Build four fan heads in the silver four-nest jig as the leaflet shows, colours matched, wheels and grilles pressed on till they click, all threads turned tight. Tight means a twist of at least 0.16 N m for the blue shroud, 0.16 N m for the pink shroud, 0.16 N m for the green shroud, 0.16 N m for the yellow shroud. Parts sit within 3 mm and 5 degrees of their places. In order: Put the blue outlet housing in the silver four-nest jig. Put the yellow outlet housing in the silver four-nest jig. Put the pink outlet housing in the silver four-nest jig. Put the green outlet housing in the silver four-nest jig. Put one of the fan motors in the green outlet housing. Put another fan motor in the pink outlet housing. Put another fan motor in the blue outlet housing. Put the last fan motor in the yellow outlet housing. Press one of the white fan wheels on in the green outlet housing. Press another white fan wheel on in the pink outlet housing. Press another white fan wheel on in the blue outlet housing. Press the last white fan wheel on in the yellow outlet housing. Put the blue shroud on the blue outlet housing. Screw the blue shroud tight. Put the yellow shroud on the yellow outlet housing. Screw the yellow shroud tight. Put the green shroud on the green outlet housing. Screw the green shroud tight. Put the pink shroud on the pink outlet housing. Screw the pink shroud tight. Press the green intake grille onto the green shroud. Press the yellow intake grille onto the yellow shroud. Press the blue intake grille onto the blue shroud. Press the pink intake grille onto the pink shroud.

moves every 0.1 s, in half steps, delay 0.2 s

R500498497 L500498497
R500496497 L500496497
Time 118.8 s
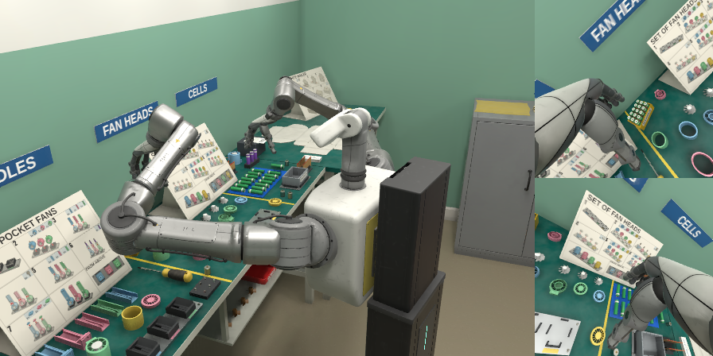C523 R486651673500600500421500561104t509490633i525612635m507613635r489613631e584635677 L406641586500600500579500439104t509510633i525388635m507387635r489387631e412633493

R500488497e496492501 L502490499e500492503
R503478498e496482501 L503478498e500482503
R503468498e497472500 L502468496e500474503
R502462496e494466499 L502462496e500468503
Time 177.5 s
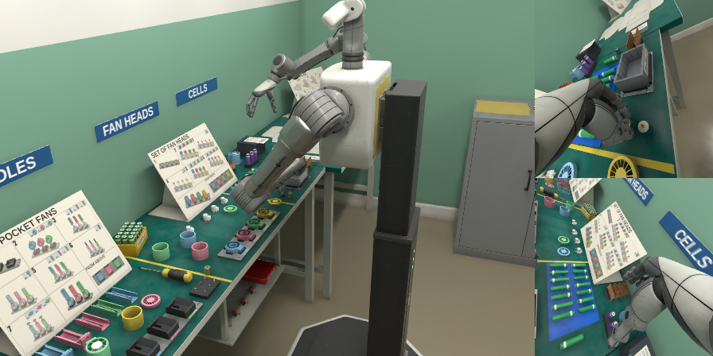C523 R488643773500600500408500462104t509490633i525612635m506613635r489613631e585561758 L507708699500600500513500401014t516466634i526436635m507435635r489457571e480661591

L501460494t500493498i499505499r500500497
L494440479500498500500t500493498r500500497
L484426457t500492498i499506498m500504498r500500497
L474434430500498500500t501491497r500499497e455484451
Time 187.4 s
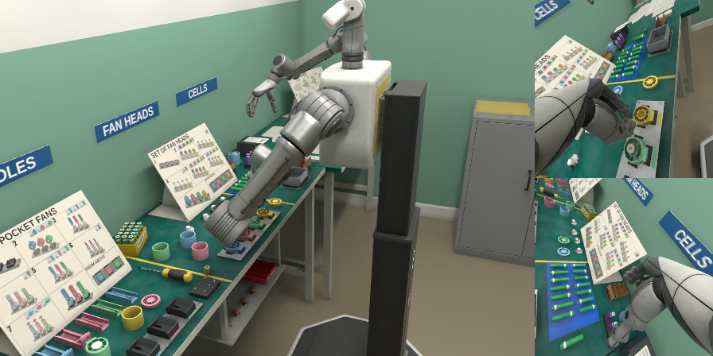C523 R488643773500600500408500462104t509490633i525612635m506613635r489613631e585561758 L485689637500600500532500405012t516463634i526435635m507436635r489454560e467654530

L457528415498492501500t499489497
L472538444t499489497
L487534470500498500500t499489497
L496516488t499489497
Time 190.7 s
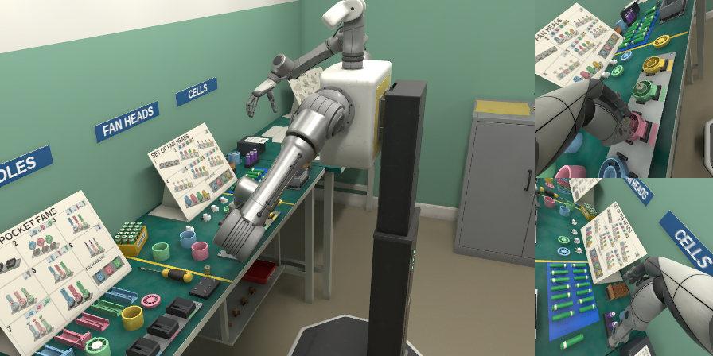C523 R488643773500600500408500462104t509490633i525612635m506613635r489613631e585561759 L471704613500600501539501408016t516466634i526432635m507434635r489454560e478645501

L500498497
L500486497t499505501i501497501m500499501
L502466496500498500500t499500500i500499500r500503511
L494448482500492500500t500493499i499503500m500502500r500503509
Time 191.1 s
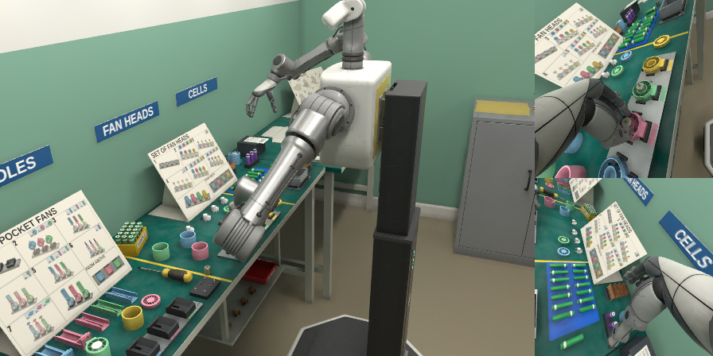C523 R488643773500600500408500462104t509490633i525612635m506613635r489613631e585561759 L471704613500600501539501408020t516467633i525431635m507430634r489454560e478645501

L480438457500482500500t501488497i499506498m500504498r500500503e493456468
L468446432500474500500t500502500i500499500m501500500r500500503
L456464410500470500500t499506502i501498501m500498501
L450480399500470500500
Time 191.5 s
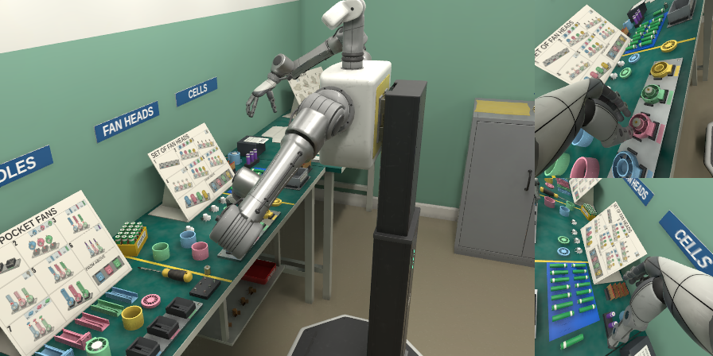C523 R488643773500600500408500462104t509490633i525612635m506613635r489613631e585561759 L468693607500600501548501412012t517461632i525433634m507433634r489456567e477636493

L449490395497470500500
L448498393497470500500e535422440
L447502395498470501500e537426449
L450508399498470501500e537440459
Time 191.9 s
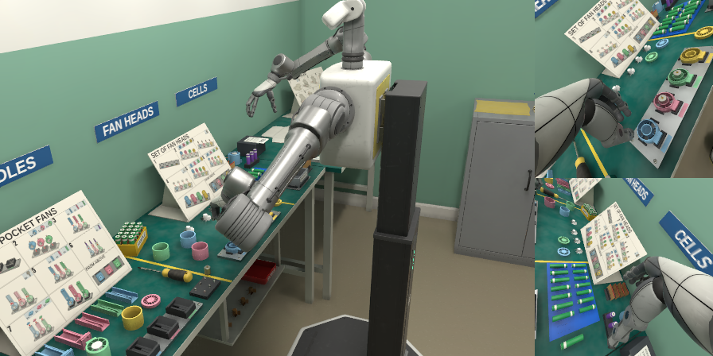C523 R489643773500600500408500462104t509490633i525612635m506613635r489613631e585561759 L458689588501600501564500423022t515469635i526430636m507430635r489457571e484624481

L454518404498470501500e534456469
L463528422498476501500e527478479
L477536450498484501500
L488530474500492503500
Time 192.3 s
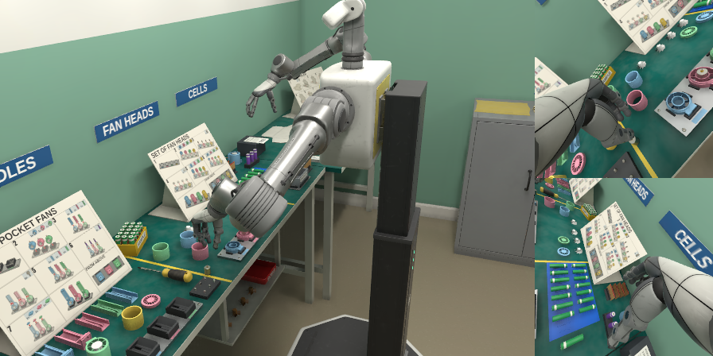C523 R488643773500600500408500462104t509490633i525612635m506613635r489613631e585561759 L446692564501600500581499442022t515469635i526430636m507430635r489457571e493609470

L497514490
L502502499500498500500
L503500500
hold
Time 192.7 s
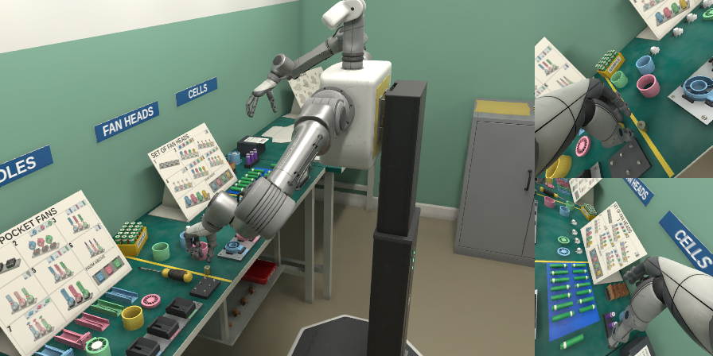C523 R488643773500600500408500462104t509490633i525612635m506613635r489613631e585561759 L443697559500600500584500446022t515469635i526430636m507430635r489457571e495611470

hold
L505512506
L508526514
L508534514
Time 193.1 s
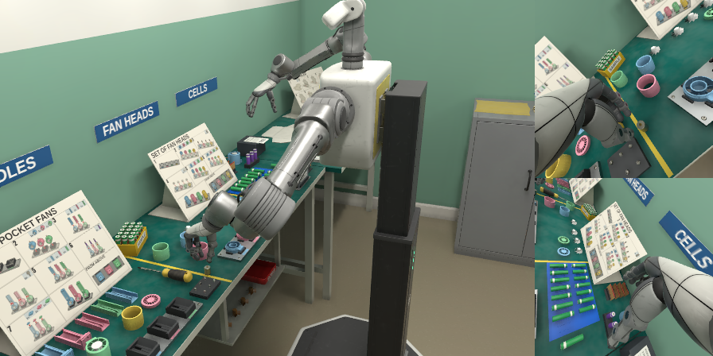C523 R488643773500600500408500462104t509490633i525612635m506613635r489613631e585561759 L443697559500600500585500447022t515469635i526430636m507430635r489457571e495611470

L507536510
L505534504
L503528500
L502516499
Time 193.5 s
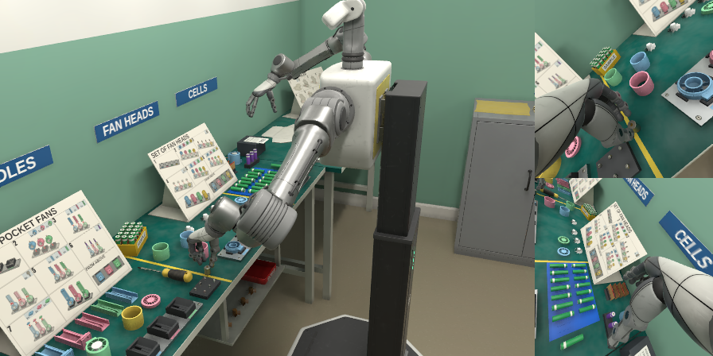C523 R488643773500600500408500462104t509490633i525612635m506613635r489613631e585561759 L445705562500600500585500447022t515469635i526430636m507430635r489457571e497621473

hold
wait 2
Lt501495500i500504500m500504500
Lt501493500i500506500m500505500
Li500506500m500505500
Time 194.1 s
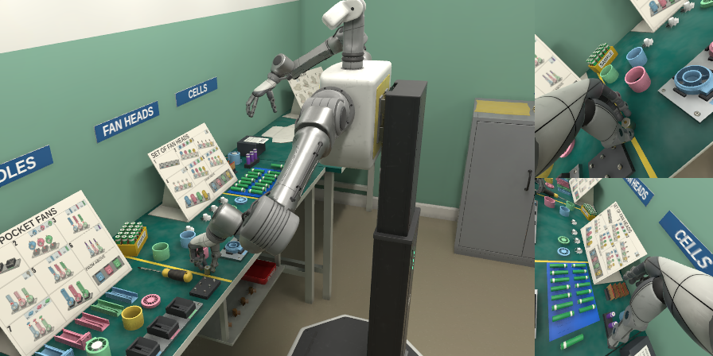C523 R488643773500600500408500462104t509490633i525612635m506613635r489613631e585561759 L445708562500600500585500447022t515469635i526430636m507430635r489457571e497623473

Lt500499500i500506500
Lt500495498i499502499m500502499
Lt501490497i498503498m500503498r500499498
Lt501488496i498503498m500504498r500500497
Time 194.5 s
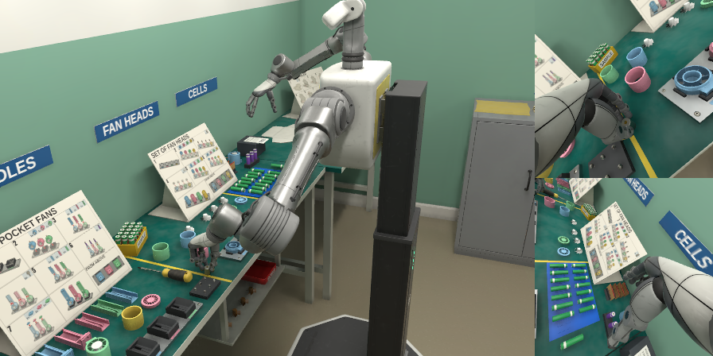C523 R488643773500600500408500462104t509490633i525612635m506613635r489613631e585561759 L445708562500600500585500447014t516465635i527436636m507434636r489457571e497623473

Lt501491498m500503499r500500497
L502488499t500492498r500500497
L503468500t500492498m500504498r500500497
L511448514t500492497r500500497
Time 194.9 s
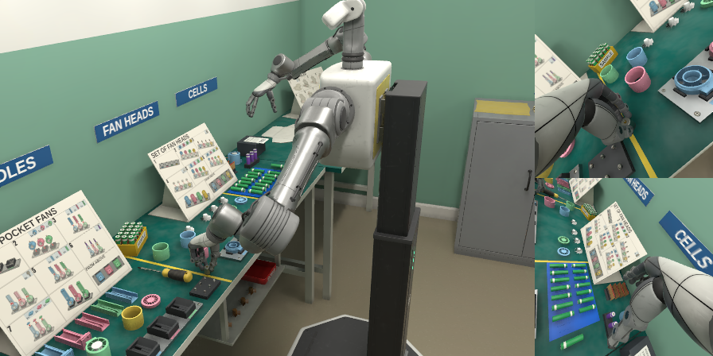C523 R488643773500600500408500462104t509490633i525612635m506613635r489613631e585561759 L445708562500600500585500447012t516463634i525435636m507434635r489456568e497623473

L525440536t500492497i500505498r500499497e476486505
L539450561500502500500t500491497r500499497e475516520
L548468579t500490497i499506498m500505498r500499497e477556535
L553486585t500489497r500499497e482584552
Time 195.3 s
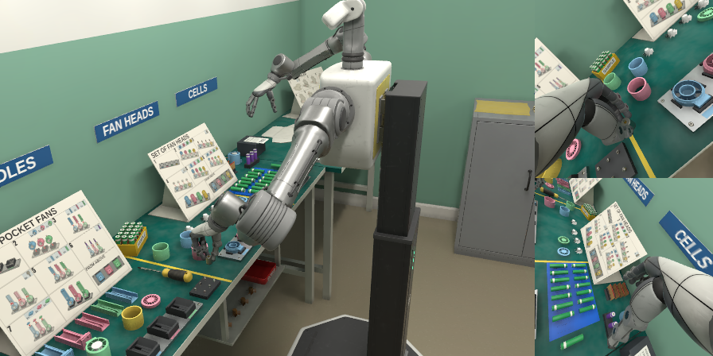C523 R488643773500600500408500462104t509490633i525612635m506613635r489613631e585561759 L448697568500600500585500447012t516463634i526435635m507434635r489456564e493621474

L554498587t500489497e485596562
L547508575t500489497r500499499e490586563
L534520554t500489497r500499499
L520518530t500489497
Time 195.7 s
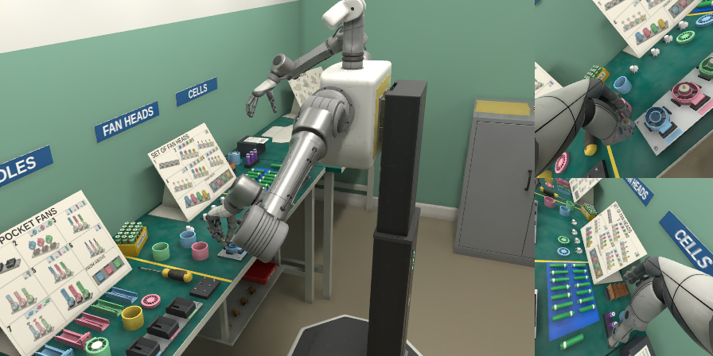C523 R488643773500600500408500462104t509490633i525612635m506613635r489613631e585561759 L458694584500600500584500446012t516463634i526435635m507435635r489455561e491635483

L510508510t500489497
Lt500489497
L500500497t500489497
Lt500489497
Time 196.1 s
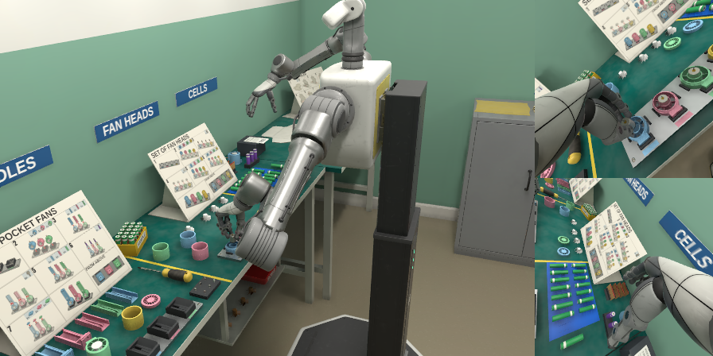C523 R488643773500600500408500462104t509490633i525612635m506613635r489613631e585561759 L463698593500600500584500446012t516463634i526435635m507434635r489454560e492645490

Lt500489497
L500500497t500489497
L502508499t500489497
L500516500498500501500t500489497
L500516500t500489497
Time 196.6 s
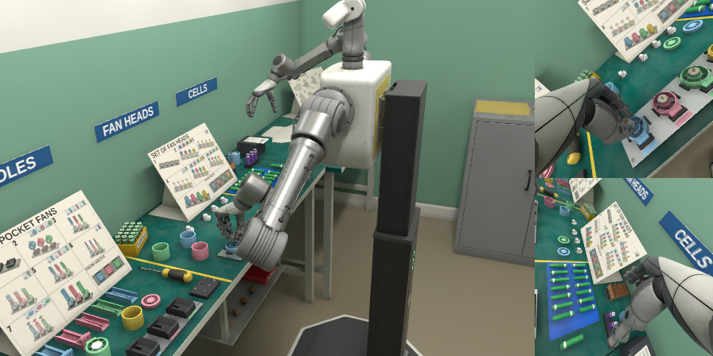C523 R488643773500600500408500462104t509490633i525612635m506613635r489613631e585561759 L463698593500600500584500446012t516463634i526435635m507434635r489454560e491645490

L500514500t500489496
L502514499t500489496
L500514497t500489497
L500512497t499490497
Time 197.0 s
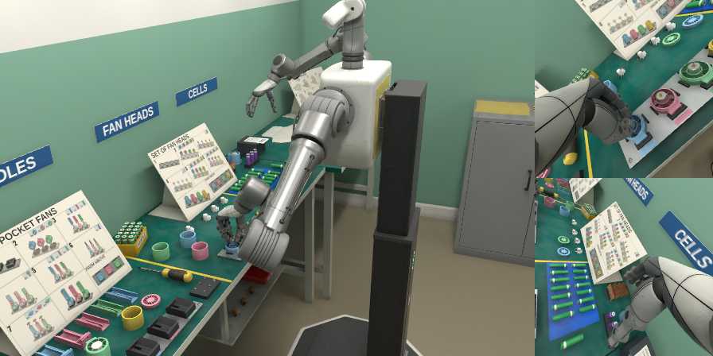C523 R488643773500600500408500462104t509490633i525612635m506613635r489613631e585561759 L463701593500600499584500446012t516463634i526435635m507434635r489454560e492647491

L500510497t499490497
Lt499489497
Lt499489497
Lt499489497
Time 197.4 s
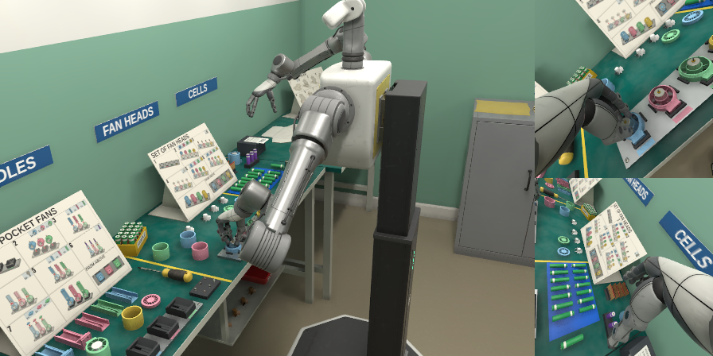C523 R488643773500600500408500462104t509490633i525612635m506613635r489613631e585561759 L463704593500600499584500446012t516463634i526435635m507435635r489454560e494648491

Lt499489497
Lt499489497
Rr500498500 Lt499489497
Rr499479500 Lt499489496
Ri501500500r499445485 Lt499489496
Rr500438458 Lt499489497
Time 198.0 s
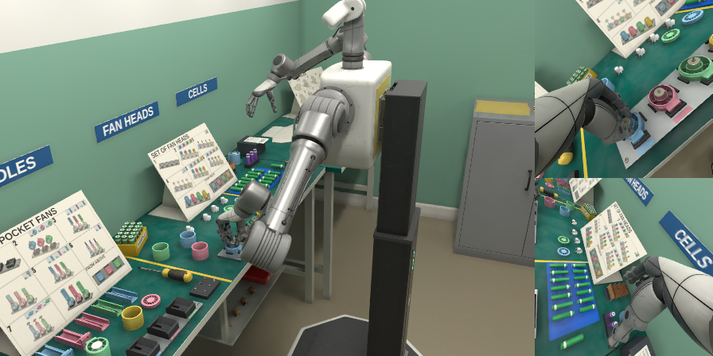C523 R488643773500600500408500462104t509490633i525612635m506613635r489613631e585561759 L463704593500600499584500446012t516463634i526435635m507435635r489454560e494648491

Rr501458444 Lt499489497
Rr502486459 Lt499489497
Lt499489497
Rr500501495 Lt499489497
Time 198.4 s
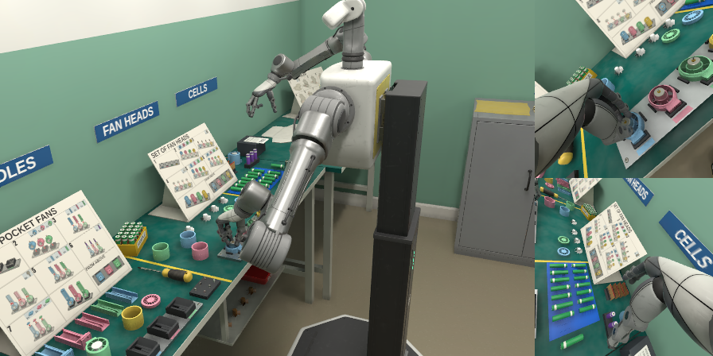C523 R488643773500600500408500462104t509490633i526612635m506613635r488545590e585561759 L463704593500600499584500446012t516463634i526435635m507435635r489454560e494648491

R503500498t501504501i500498501m500498500 Lt499492498i499504499m500504499
R511514501500506500500t501507501i500494501m500495500r500500499 Lt500497499i500501500m500501500
R519532508500514500500t501509500i500491500m500492500 Lt500501500i500499500m500499500
R530552512500524500500t502510500i500492499m500490500
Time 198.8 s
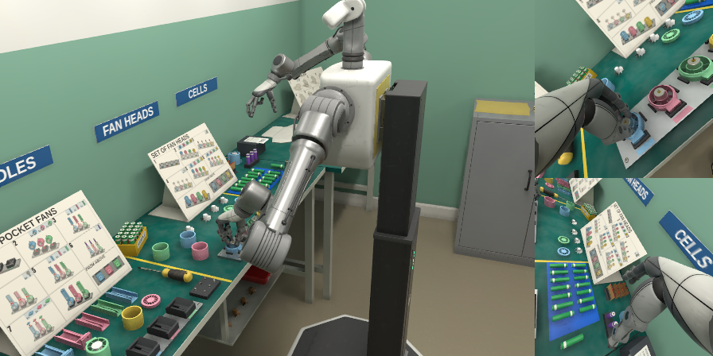C523 R489643773500600500408500462104t509491633i526612635m506612635r489544572e585561759 L463704593500600499584500446012t516463634i526435635m507435635r489454560e494648491

R538568516500530500500t502510500m500489500 Li500499500m500499500
R543576520501534502500t502510500i500495499m500489500 Lt500501500i500499500m500499500
R546578520501536502500t502510500i500493500m500489500 Lt500503500i500497500m500497500
R546580520503536500500t502510500i500490500m500490500 Lt499504500m500496500
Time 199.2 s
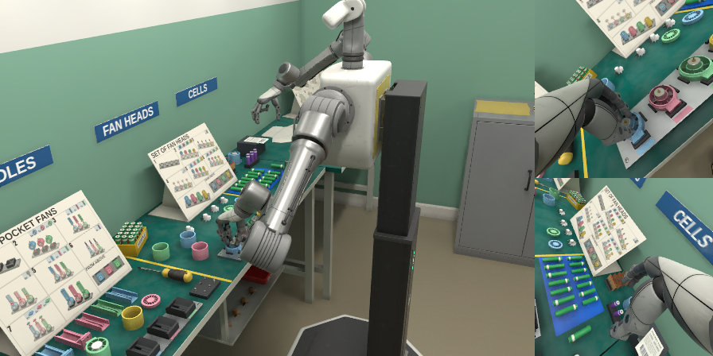C523 R494655776500600499403500477081t511504634i526600635m506600635r489543571e589564759 L463704593500600499584500446015t516465634i526433635m507433635r489454560e494648491

R543580520503536500500t502510500i500490500m500490500 Lm500498500
R542574518500534500500t502510500i500489500m500490500
R541570517500532500500t501509500i500489500m500489500 Lt499504500m500501500
R538568516503532500500t501509500i500489500m500489500 L503488498
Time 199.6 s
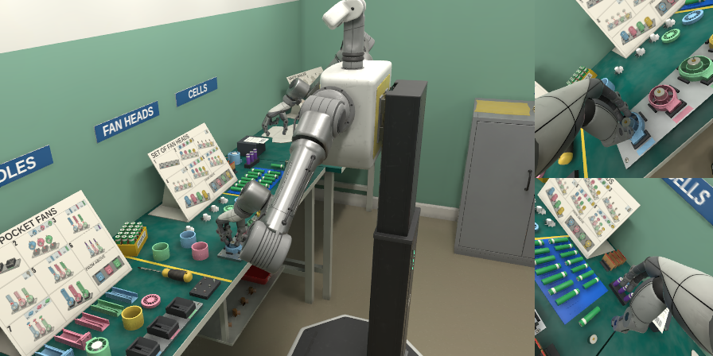C523 R504672781500600499400500504056t513516634i526590635m506587635r489543571e593569759 L463704593500600499584500446019t516466634i526431635m507430635r489454560e494648491

R538566516503530500500t501509500i500490500m500490500 L502470496
R535562516503526500500t501503500i500495500m500495500 L490454490500502500500r500501502
R528554514503520500500t500502500i500495500m500497500 L468444474t500499500m500499500r500501506e463444475
R518538507501514502500i500499500 L445440459500502500500r500501507
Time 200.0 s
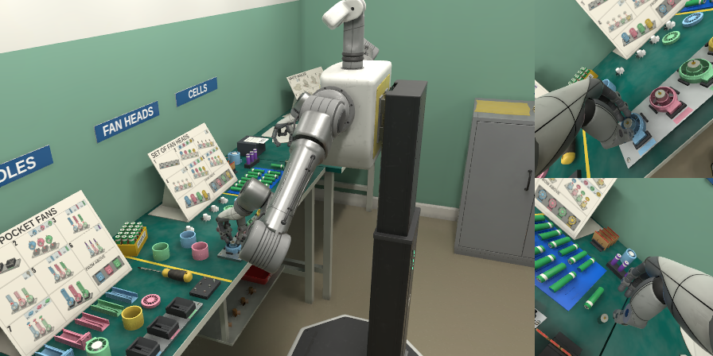C523 R513690786500600499405501530028t515529634i526574635m506572635r489543571e600583759 L463700592500600499584500446022t515469634i526431635m507431635r489454560e492645490

R507516500t501512497i499494499m500493498r500500498 L426450443500502500500r500501506
R503502498t500501500i500498500m500499500r500501500 L414462435502504499500r500501505
Rt500503499i500498499m500498499r500501500 L411468430r500501504
Rt500511497i499494498m500495498r500500498 L412470432501502502500
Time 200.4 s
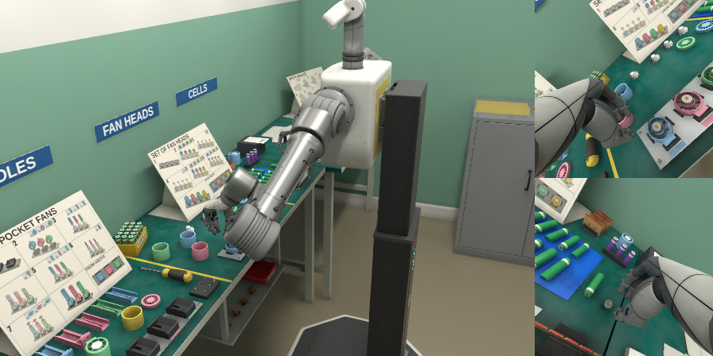C523 R516697788500600499408500538022t516532634i525571635m506569635r489543571e602589759 L452690585500600499583500444022t515468634i526431635m507430635r489455567e486631483

Rt500498501i500500501m500502501r500499500 L410472433501502502500e487406477
L409474431500502500500
Rr500500502 L411472430500502500500
L412472432501502502500
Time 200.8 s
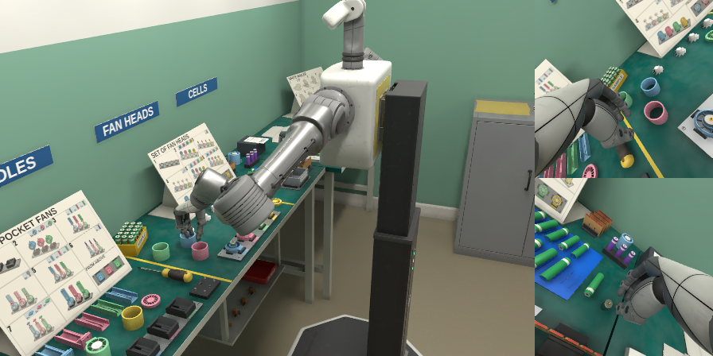C523 R516697788500600500407500538014t516537633i525568635m506567635r489543570e603589758 L429683568500600500582499442022t515468634i526431635m507430635r489456571e482604475

L412472432501502502500
L413472433500504500500
L414470435
L425474442
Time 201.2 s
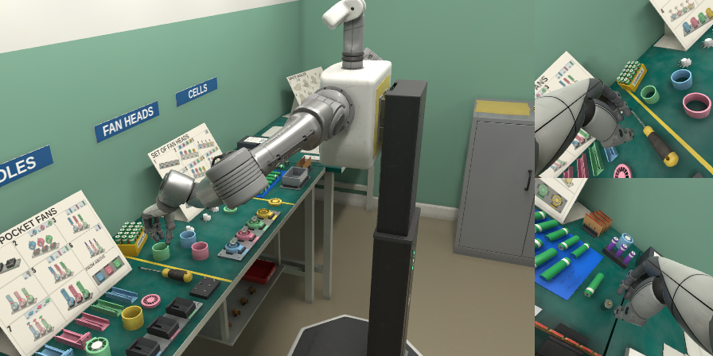C523 R516697788500600500407500538021t515532634i525569636m506569636r489543571e603589758 L412678556501600500581500441022t515468634i526431635m507430635r489456571e481594474

L443484456500500503500
L464490470
L485494487
hold
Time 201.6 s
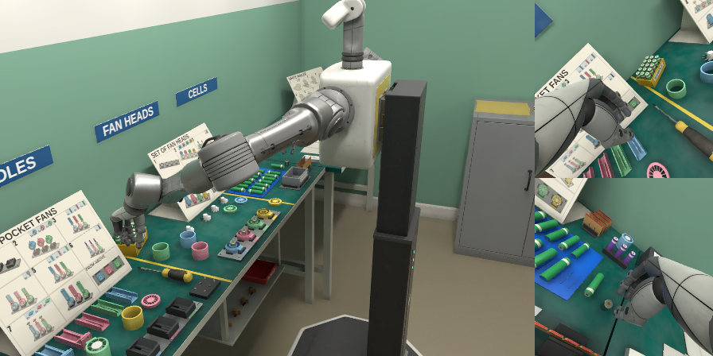C523 R516697788500600500407500538022t515532634i525569636m506569636r489543571e603589758 L395673544500600500579500439022t515468634i526431635m507430635r489456571e477586476

L503500500500500500500
hold
hold
L502498499
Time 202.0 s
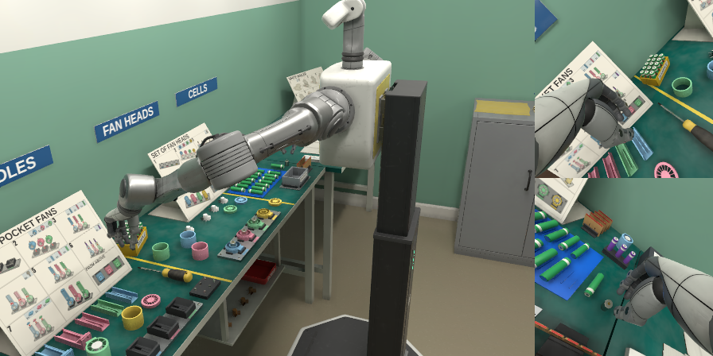C523 R516697788500600500407500538022t515532634i525569636m506569636r489543571e603589758 L393673542500600500579500439022t515468634i526431635m507430635r489456571e477586477

hold
R503500500
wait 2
R498512494
R494526489
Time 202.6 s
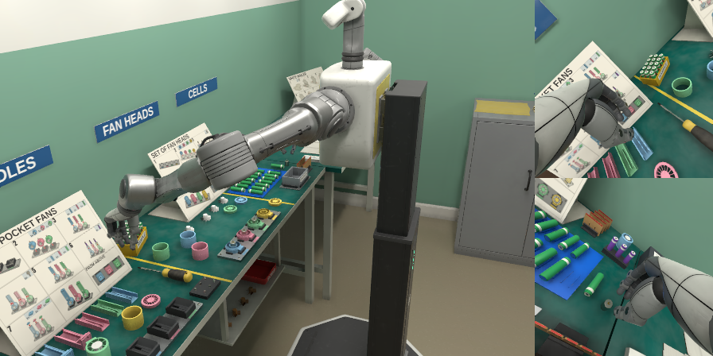C523 R516697788500600500407500538022t515532634i525569636m506569636r489543571e603590758 L393673542500600500579500439022t515468634i526431635m507430635r489456571e477586477

R494534489
R497536492
R499534496
R503528498
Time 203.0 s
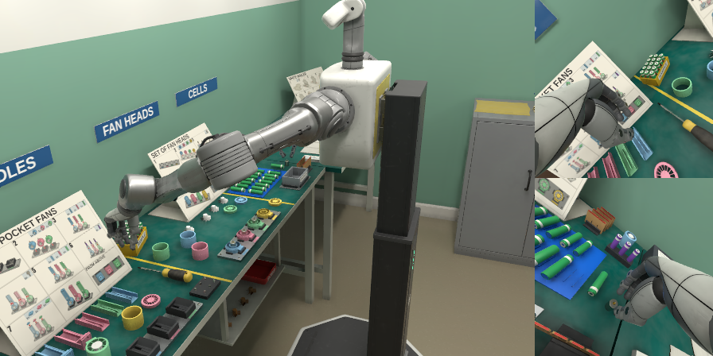C523 R515702786500600499407500538022t515532634i525569636m506569636r489543571e602594758 L393673542500600500579500439022t515468634i526431635m507430635r489456571e477586477

R502514499
hold
R502498499
hold
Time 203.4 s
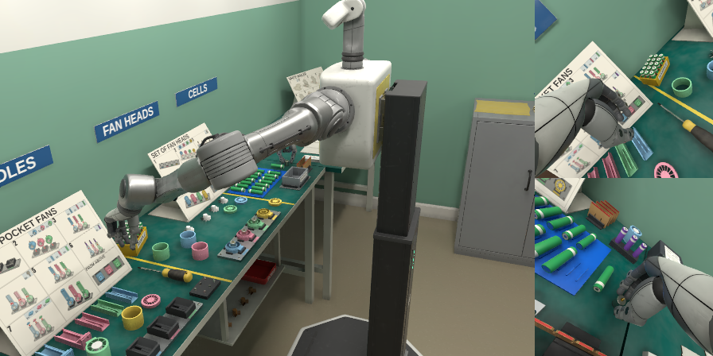C523 R515708786500600499407500538022t515532634i525569636m506569636r489543571e601600758 L393673542500600500579500439022t515468634i526431635m507430635r489456571e477586477

Rt500502500i500497500m500498500
Rt501505500i500494500m500494500
Rt501505500i500493499
Rt501505500i500493499m500494499
Rt500501499i500498499m500499499
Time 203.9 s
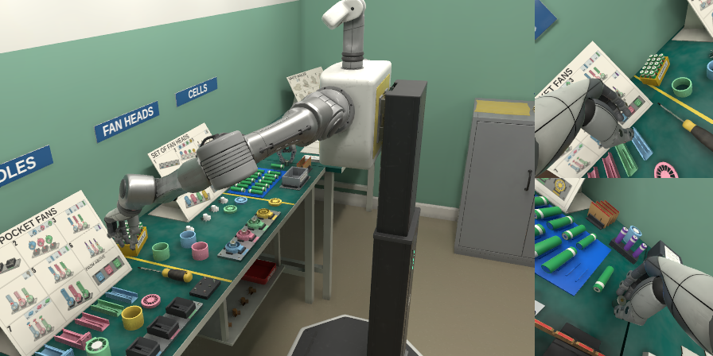C523 R515708786500600500407500538017t516534634i525566636m506567636r489543571e601601758 L393673542500600500579500439022t515468634i526431635m507430635r489456571e477586477

Rt501506498i499497499m500498499r500500499
Rt501511496i499495498m500497498r500500497
Rt501513496i499493498m500495498
R502494499t501512497r500500497
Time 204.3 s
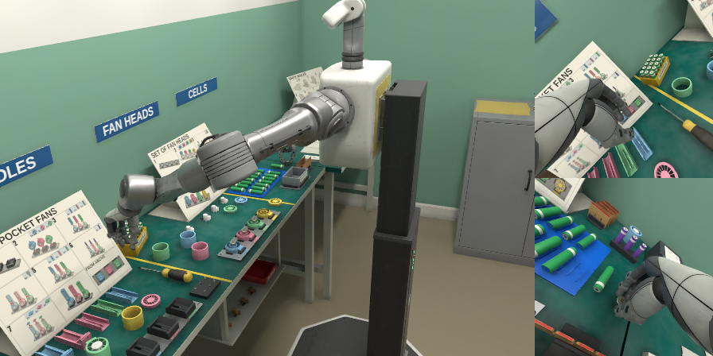C523 R515708786500600500407500538013t516535634i526564636m506564635r489544571e601601758 L393673542500600500579500439022t515468634i526431635m507430635r489456571e477586477

R503476498t501511497r500500497
R501456492t501511497r500500497
R495436471500494500500t501511497r500500497
R490426445500490500500
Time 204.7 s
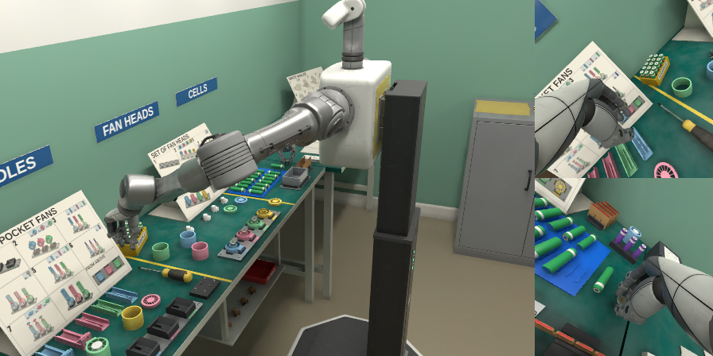C523 R515706786500600500407500538012t516536634i526564636m507563635r489544567e602599758 L393673542500600500579500439022t515468634i526431635m507430635r489456571e477586477

R488434419500490500500t501511497r500501497
R485452398499488498500
R480468389499488498500
R479476385500488500500t501511497r500501498
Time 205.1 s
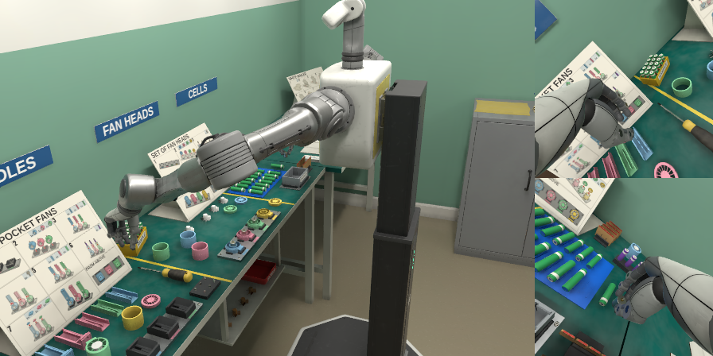C523 R512691772500600500405500532012t516536634i526564636m507563635r489544563e603583758 L393673542500600500579500439022t515468634i526431635m507430635r489456571e477586477

R479482385498488501500
R479488385497486500500
R481492383499486498500t501511497r500501499
R481492383500488500500e463538508
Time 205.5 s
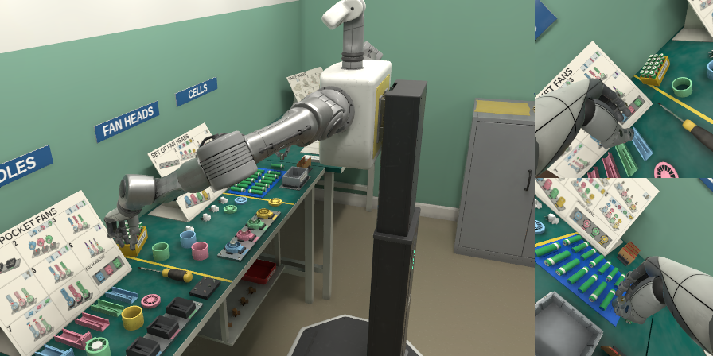C523 R507686747500600500403500523012t516536634i526564636m507563635r489545561e600585759 L393673542500600500579500439022t515468634i526431635m507430635r489456571e477586477

R478494383498488501500
R478496383497488500500
R479498385499488498500
R479498385500488500500
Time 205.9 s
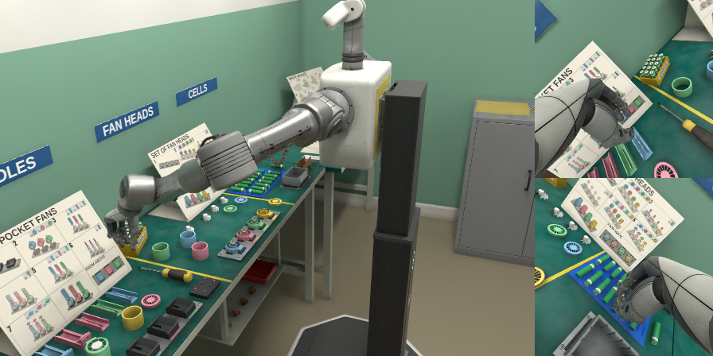C523 R503685725500600500401500515012t516536634i526564636m507563635r489546560e595592760 L393673542500600500579500439022t515468634i526431635m507430635r489456571e477586477

R479500385498488501500e427578491
R479502385498488501500
R479504385500486500500
R479508385500486500500e407590461
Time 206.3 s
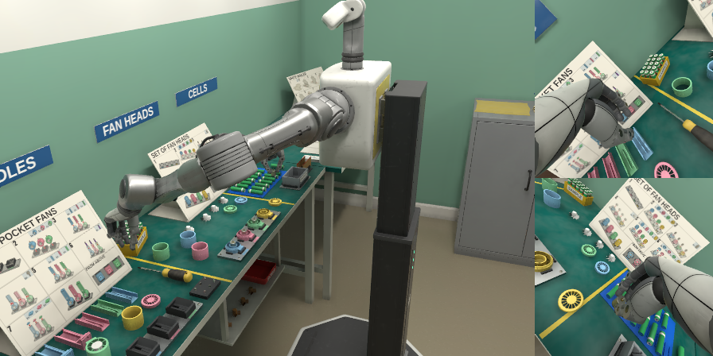C523 R498685699500600500400500506012t516536634i526564636m507563635r489546560e582608760 L393673542500600500579500439022t515468634i526431635m507430635r489456571e477586477

R481512383500488500500e403586453
R481514386500488500500t501511497i498492497e405582442
R481524393500488500500e416576436
R484534404500490500500e433568436
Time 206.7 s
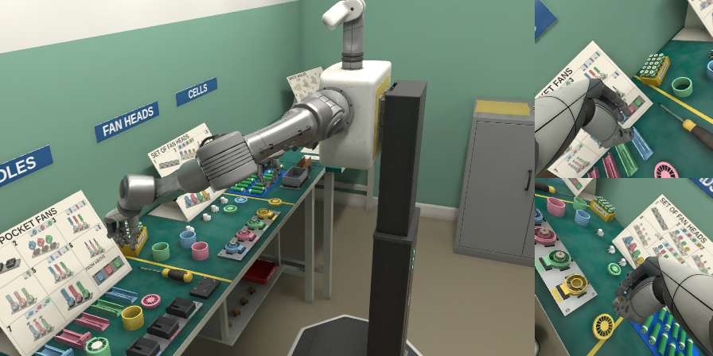C523 R492688671500600500400500495012t516536634i526564636m507563635r489546560e557632748 L393673542500600500579500439022t515468634i526431635m507430635r489456571e477586477

R490538435498494501500e462550451
R497540467e488532471
R501526489
hold
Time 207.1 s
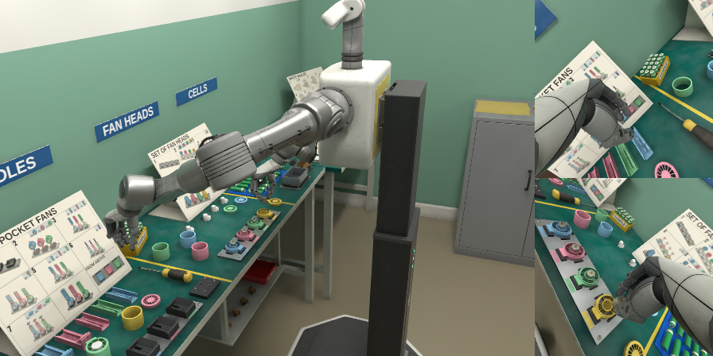C523 R488694653500600500401500489012t516536634i526564635m507563635r489546560e548643739 L393673542500600500579500439022t515468634i526431635m507430635r489456571e477586477

R503498500
hold
R501500502
R499504506
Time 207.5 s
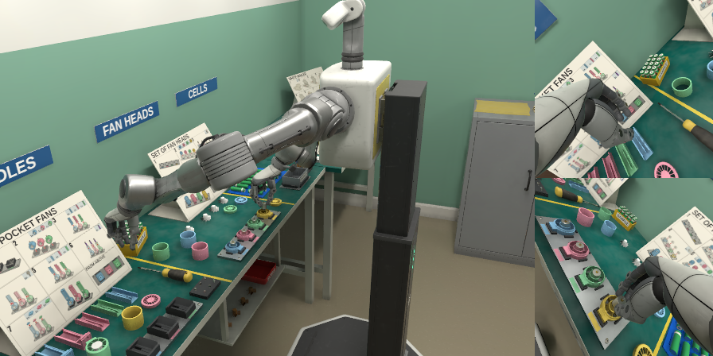C523 R488698652500600500401500489012t516536634i526564635m507563635r489546560e548645737 L393673542500600500579500439022t515468634i526431635m507430635r489456571e477586477

R499508508
R500510507
R501510502
R503510500
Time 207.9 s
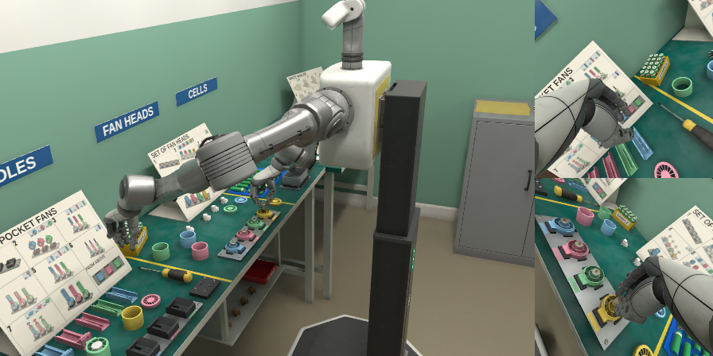C523 R488699653500600500401500489012t516536634i526564635m507563635r489546560e548645737 L393673542500600500579500439022t515468634i526431635m507430635r489456571e477586477

R503512500
R503514500
R503514500
R503512500
